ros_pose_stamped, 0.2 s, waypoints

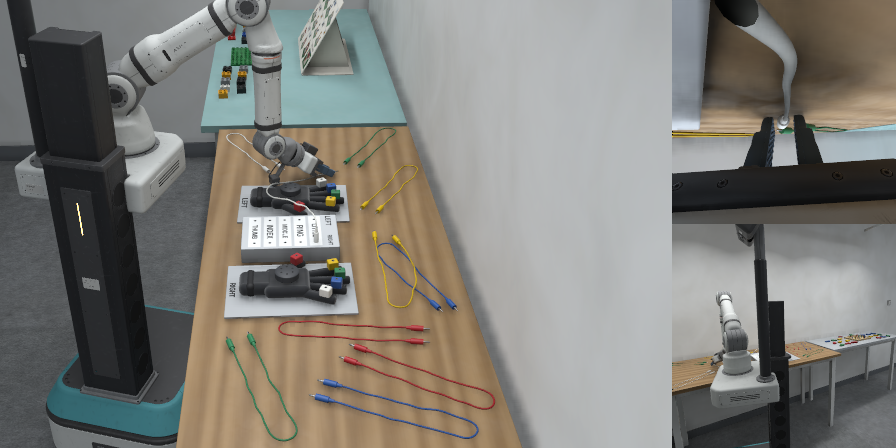R 285 -484 15, 61 -55 -58, 67 74 0, 20. Base. Camera -1697 -1009 1051, 84 21 -51, 25 -97 1
pose: {position: {x: 0.2848, y: -0.4836, z: 0.0151}, orientation: {x: 0.317, y: 0.829, z: -0.166, w: 0.429}}
gripper: {position: 0.0198}
base: {forward: 0.0000, left: 0.0000, turn_left: 0.000}

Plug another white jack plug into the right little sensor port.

pose: {position: {x: 0.2847, y: -0.4836, z: 0.0150}, orientation: {x: 0.318, y: 0.829, z: -0.166, w: 0.429}}
gripper: {position: 0.0004}
base: {forward: 0.0002, left: 0.0000, turn_left: 0.000}
